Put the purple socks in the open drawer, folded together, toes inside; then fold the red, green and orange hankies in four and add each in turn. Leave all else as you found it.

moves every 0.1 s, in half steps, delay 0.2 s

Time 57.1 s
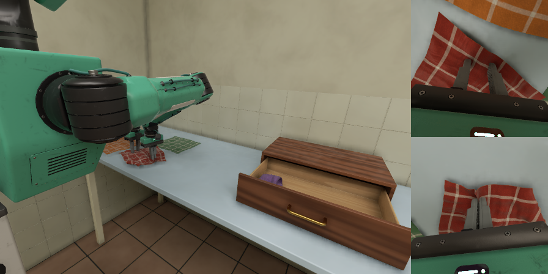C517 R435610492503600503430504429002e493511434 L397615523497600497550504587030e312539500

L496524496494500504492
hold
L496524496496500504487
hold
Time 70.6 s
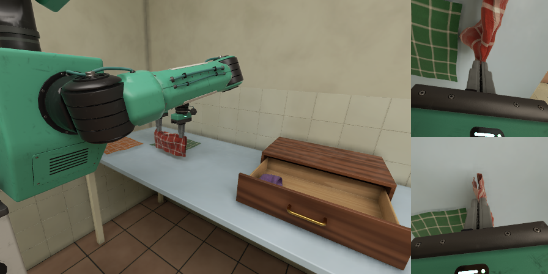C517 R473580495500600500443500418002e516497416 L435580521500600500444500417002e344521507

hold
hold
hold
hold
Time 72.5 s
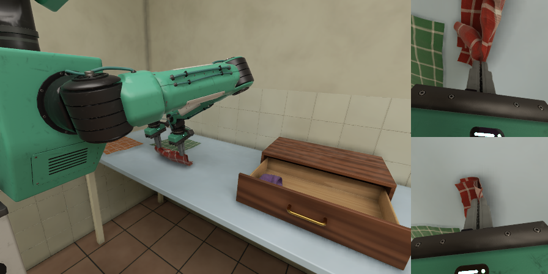C517 R473603475515596522446527420002e523500410 L436603501515596522446527420002e338532506

R474544459508500494500 L474544459508500494500
R483536473504500496516 L481536473504500498516
R491520484 L491520484502500500500
R492506488500500500516e498502504 L492508488500500500524
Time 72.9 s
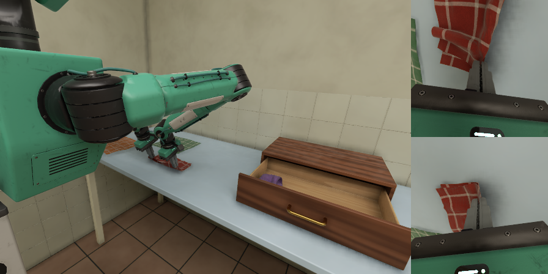C517 R468611467519594528447534422002e522507413 L430612493519594528448534422002e334539504

R492498488e496496504 L494498490
R491496486 L492494488500500500520
R487486477496500504500 L483490475496500504500
R481472469490498508509 L475476469490500508507
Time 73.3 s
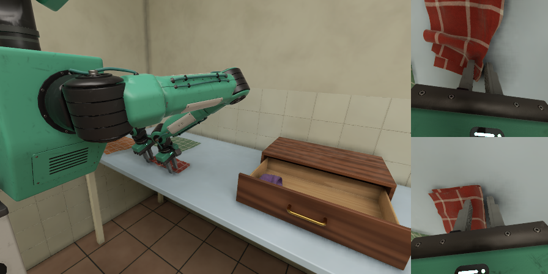C517 R466613465519594528447534422026e521507414 L428613490520594528448535422028e333539504

R477454465480486511500 L463452484479500513500
R479440469471472515507 L450434508473500519507
R485432481467460515500 L440426540471500521500
R490432498469450513504 L442424560471500519500
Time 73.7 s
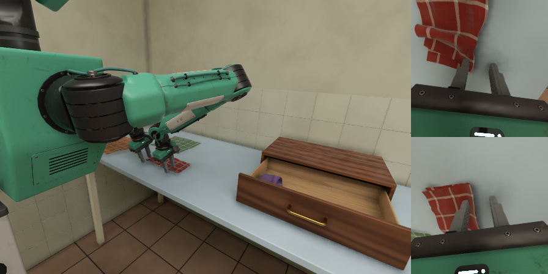C517 R461605458510598517453520414042e523500410 L421605488511598516445520419042e328533504

R491446516476440509500 L453434568477500513500e458452498
R489464532484436503503 L465448563488500508500e474466497
R486478541492434502500 L478460557496500504500
R484486547498434500503 L484466555500500502503
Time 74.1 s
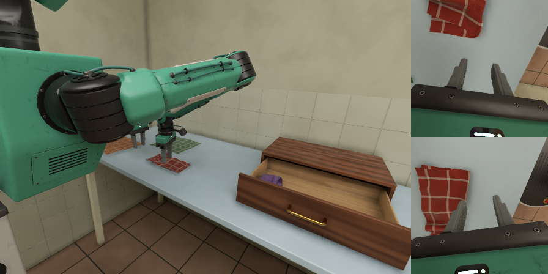C517 R459594461500600501491501400049e523495409 L411592501501600501444501417042e319524504

R484492549500434500500 L486470553
R484490551502434500500 L488470552
R484488551502434500500 L488470552500500500500
R486488549502434500505 L488468552
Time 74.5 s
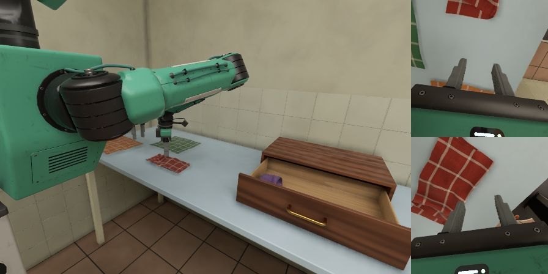C517 R457591471500600500532499405052e518497415 L408586511500600500444501417045e316521503

R486490547500436500500e471512527 L488470550
R486492543500442500500e481506515 L488474544e502488500
R489492534502456500500 L491480534
R493492522502470500500 L495482522
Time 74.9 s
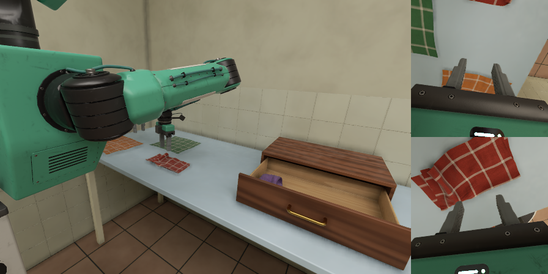C517 R454590481500600499571499430057e513499420 L406581522501600500444500417045e315519503

R498496508500484500500 L498492508
R500498500
hold
hold
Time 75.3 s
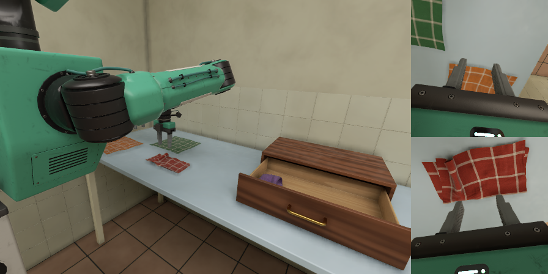C517 R452589486500600500583500445057e511500422 L405578527501600500444500417045e315518503

R504518502
R508542506
R512574512
R513592517500498500500
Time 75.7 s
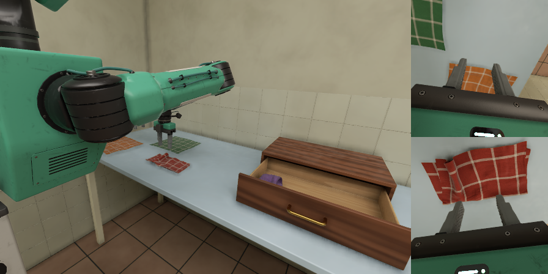C517 R453593486500600500583500444057e511503422 L404578527501600500444501417045e315518503

R511588514
R508572508
R504552502
R500538498502500500500
